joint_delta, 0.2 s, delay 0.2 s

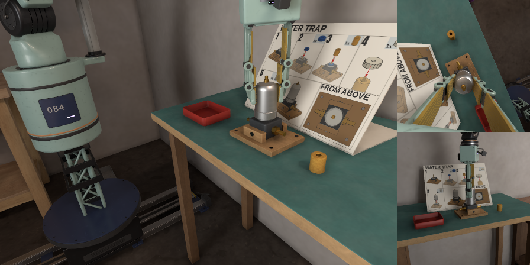R joints -30 49 85 0 46 -117, 800 442 130, 0 0 -100, -55 -83 0, 53. Torso joints 162. Camera 1244 -16 330, -78 45 -43, 53 84 -9

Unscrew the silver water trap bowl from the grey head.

R500500499499501132490
